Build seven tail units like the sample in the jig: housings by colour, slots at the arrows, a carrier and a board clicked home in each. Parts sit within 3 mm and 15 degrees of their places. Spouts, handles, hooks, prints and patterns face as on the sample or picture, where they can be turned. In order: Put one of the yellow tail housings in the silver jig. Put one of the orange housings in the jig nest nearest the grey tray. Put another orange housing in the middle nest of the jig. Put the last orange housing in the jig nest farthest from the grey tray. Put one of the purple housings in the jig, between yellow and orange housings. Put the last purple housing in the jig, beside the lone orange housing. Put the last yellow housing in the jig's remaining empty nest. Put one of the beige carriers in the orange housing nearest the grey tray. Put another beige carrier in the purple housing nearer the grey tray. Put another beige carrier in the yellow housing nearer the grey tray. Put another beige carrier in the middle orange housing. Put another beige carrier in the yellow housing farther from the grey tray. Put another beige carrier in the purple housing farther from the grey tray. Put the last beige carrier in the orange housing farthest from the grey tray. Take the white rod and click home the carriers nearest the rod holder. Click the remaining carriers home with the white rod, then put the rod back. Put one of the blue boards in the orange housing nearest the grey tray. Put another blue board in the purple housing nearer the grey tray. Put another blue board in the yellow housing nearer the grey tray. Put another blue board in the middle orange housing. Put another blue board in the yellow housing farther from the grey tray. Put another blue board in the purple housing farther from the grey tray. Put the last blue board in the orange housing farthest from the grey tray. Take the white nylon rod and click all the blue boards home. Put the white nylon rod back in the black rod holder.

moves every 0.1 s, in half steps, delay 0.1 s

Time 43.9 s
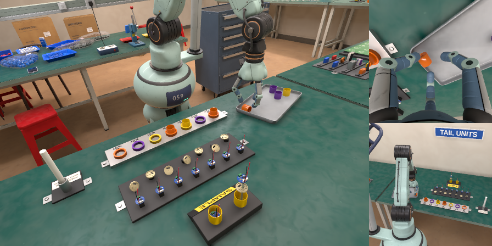C535 R554598420500600500595500468047t500468646i527516647m472516647e514467455

R500524498
R502512498
R505504495
R511502492
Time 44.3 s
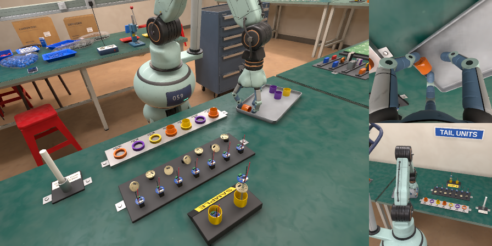C535 R554603420500600500595500468047t500468646i527516647m472516647e516469453

R515500491
R515500491
R517500491
R517500491
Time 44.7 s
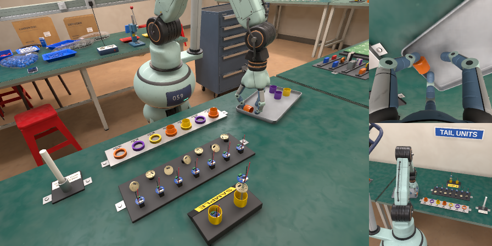C535 R557603418500600500595500468047t500468646i527516647m472516647e517471452

R513500492
R506498499
R499492504
R497478505
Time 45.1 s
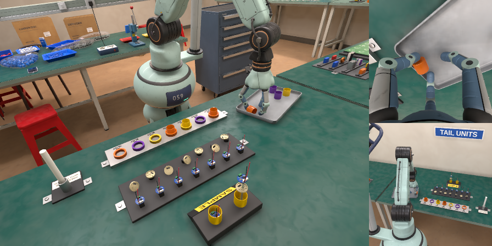C535 R559603416500600500595500468047t500468646i527516647m472516647e519472451

R496466503t500502500i499499499m502499499
R498458500i496498499m504498499
R500462500t500504500i496498500m504497500
R500478500t500501499i497498499m503498499
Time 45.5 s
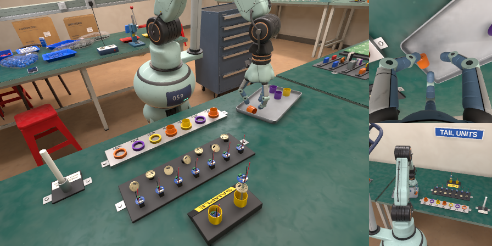C535 R559595417500600500595500468043t500470646i525514646m474515646e514467455

Rt500501500i499500500m500500501
Rt500502499i497499499m502499499
Rt500502500i498499500
R497500496506500501500t500500501i500500501m501500500
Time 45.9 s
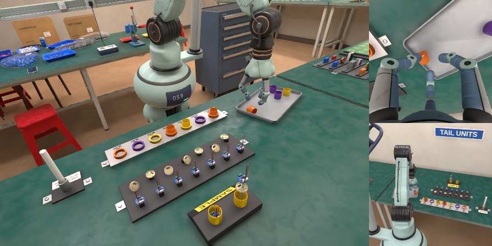C535 R559593417500600500595500468037t500473646i522513646m477513646e514467456

R489502486521500504500t500500501i499499500m502499500
R484506480532500507500i501501501m499500501
R489522486523500504500
R497532496
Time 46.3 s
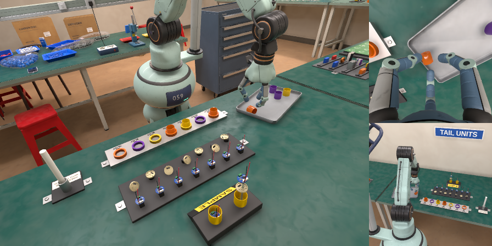C535 R556594415497599516595508469037t500473647i522513647m477513646e515470451

R498526502i501500500
R497516505
R495506509
R494498511
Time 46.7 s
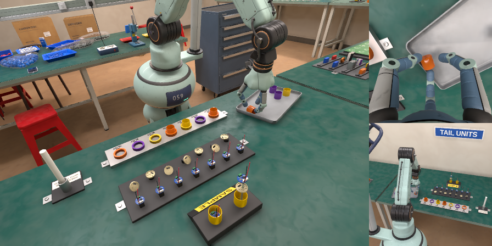C535 R556599415497598517595508469038t500473647i523513647m476513647e517474447

R492492514
R492490514
R492490514
R494490511
